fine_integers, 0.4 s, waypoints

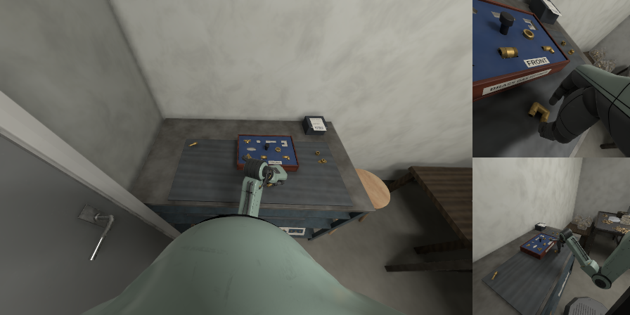R 477 -182 843, 0 0 -100, 42 -91 0, 24, tips 20 26 149, 20 87 150, 8 53 89, -13 48 80. Base. Camera 104 -2 1544, 60 -2 -80, -3 -100 0
47727,-18245,84328,-30635,-6811,35,2436,1968,2633,14853,1983,8685,14961,818,5271,8943,-1336,4842,7953,0,0,0

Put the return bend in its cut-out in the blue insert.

47694,-18248,82899,-30645,-6805,-9,1676,1978,3193,14856,1993,8059,14965,815,5279,8961,-1338,4838,7959,-2,1,5
